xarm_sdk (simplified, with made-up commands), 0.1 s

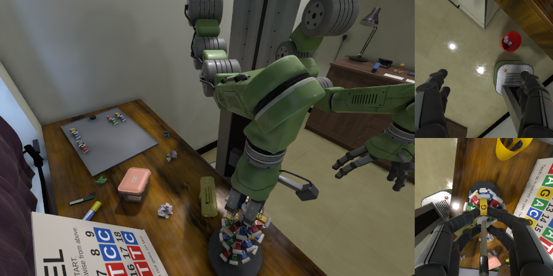R 608 58 223, 0 0 -100, 94 -34 0, 11, tips 18 -13 146, 18 14 146, -18 13 147, -18 -13 147. L 359 390 156, 0 0 -100, 0 -100 0, 126, tips 18 74 147, 18 -74 147, -18 -74 147, -18 74 147. Base. Camera 840 27 579, -76 -19 -63, -27 96 3
right.set_servo_cartesian([607.9, 58.1, 223.5, 179.9, 0.1, 70.1])
right.set_gripper_position(73)
right.move_thumb(18.4, -13.0, 146.0)
right.move_index(18.4, 13.9, 146.4)
right.move_middle(-18.4, 13.4, 146.5)
right.move_ring(-18.4, -13.2, 146.7)
left.set_servo_cartesian([358.7, 390.2, 155.7, 179.9, 0.1, 0.0])
left.set_gripper_position(850)
left.move_thumb(18.4, 74.0, 146.6)
left.move_index(18.4, -74.1, 146.5)
left.move_middle(-18.4, -74.1, 146.5)
left.move_ring(-18.4, 74.1, 146.5)
base.move(0.0, 0.0, 0.0)

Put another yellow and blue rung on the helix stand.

right.set_servo_cartesian([608.1, 57.8, 229.5, 179.9, 0.1, 70.1])
right.set_gripper_position(138)
right.move_thumb(18.4, -19.0, 146.0)
right.move_index(18.4, 18.9, 146.4)
right.move_middle(-18.4, 19.4, 146.5)
right.move_ring(-18.4, -19.7, 146.7)
left.set_servo_cartesian([358.5, 390.0, 155.8, 179.9, 0.1, 0.0])
base.move(-0.1, -0.2, 0.0)
